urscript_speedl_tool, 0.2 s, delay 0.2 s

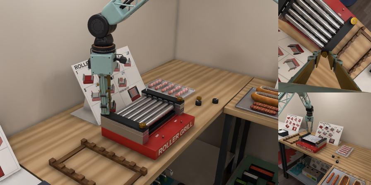R -129 543 1028, 0 100 0, -7 0 -100, 34. Base. Camera 688, 1 42 91, 100 -1 0

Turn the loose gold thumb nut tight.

speedl(in_tool([0.000, 0.000, 0.000, 0.00, 0.00, -1.12]), a=5)
rq_move(206)
set_base([0.000, 0.000, 0.00])
